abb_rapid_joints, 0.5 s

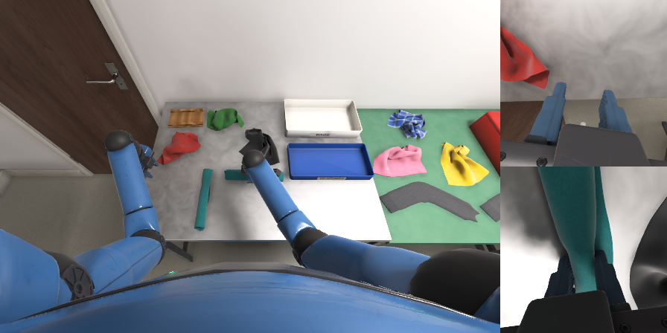R joints -27 15 74 -7 -76 -60, 535 -14 21, 26 -1 -97, 97 -2 26, 26. L joints 23 14 93 4 -99 -130, 516 382 111, 15 -1 -99, -94 32 -14, 40. Torso joints 806. Base. Head 0 60. Camera 96 0 865, 50 0 -87, 0 -100 0
T_ROB_R: MoveAbsJ [-27.1,15.1,73.9,-7.4,-75.9,-60.4], vmax, fine, tool0;
T_ROB_R: g_MoveTo 26.0;
T_ROB_L: MoveAbsJ [22.5,13.7,92.9,3.6,-98.9,-130.3], vmax, fine, tool0;
T_ROB_L: g_MoveTo 40.0;
Set_torso [806.0];
Set_base [0.0,0.0,0.0];
Set_head [-0.1,60.2];

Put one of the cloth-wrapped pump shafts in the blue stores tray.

T_ROB_R: MoveAbsJ [-26.9,15.3,75.2,-7.0,-78.1,-60.9], vmax, fine, tool0;
T_ROB_R: g_MoveTo 19.0;
T_ROB_L: MoveAbsJ [22.5,13.7,93.0,3.6,-98.9,-130.4], vmax, fine, tool0;
